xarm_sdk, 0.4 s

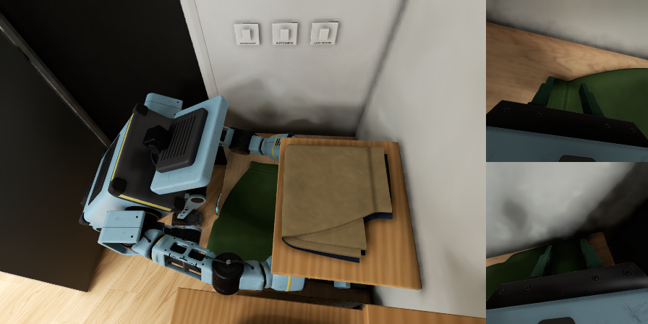R 885 -314 653, 73 -6 -68, -8 -100 0, 49. L 835 100 653, 56 -5 -83, -9 -100 0, 50. Base. Camera 595 -522 1817, -12 50 -86, 99 6 -10
right.set_servo_cartesian([885.0, -313.8, 653.4, -179.9, -47.5, -4.9])
right.set_gripper_position(380)
left.set_servo_cartesian([834.9, 99.9, 652.7, -179.9, -34.3, -5.0])
left.set_gripper_position(384)
base.move(0.0, 0.0, 0.0)

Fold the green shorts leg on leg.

right.set_servo_cartesian([886.0, -314.4, 648.3, -179.9, -47.5, -4.9])
left.set_servo_cartesian([833.9, 100.0, 648.5, -179.9, -34.3, -5.0])
left.set_gripper_position(389)
base.move(-0.1, -0.1, 0.0)
